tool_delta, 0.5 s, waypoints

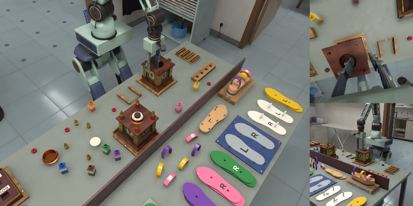R 34 817 987, 0 100 0, -68 0 -74, 56. Base. Camera 1746, 4 75 66, 100 -6 0

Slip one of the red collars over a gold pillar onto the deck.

R512487461500500500482 B500500500
